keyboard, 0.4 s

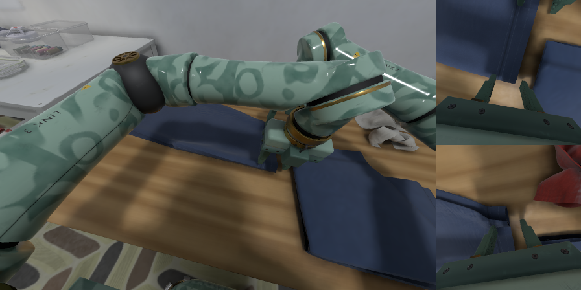R 187 311 342, -9 100 3, 98 9 -17, 49. L 138 301 199, -7 98 16, 97 10 -21, 51. Base. Head 12 50. Camera 1126, 0 77 64, 100 0 0

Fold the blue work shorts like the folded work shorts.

R> a10 f4 w13 L> d1 f10 w2
